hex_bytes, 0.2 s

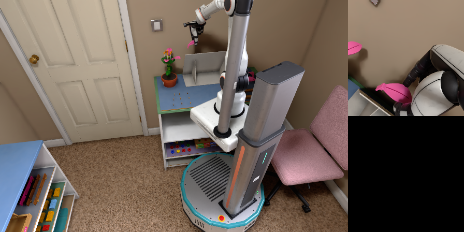R 128 642 1532, 6 98 17, -21 -15 97, 21, tips 21 37 177, 21 97 178, 9 62 99, -14 58 88, -31 57 80. Base. Camera 1766, -2 67 74, 100 4 0

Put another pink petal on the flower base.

A438F98398507A56DDF40800800800800800800800800800800800800800800800800800800
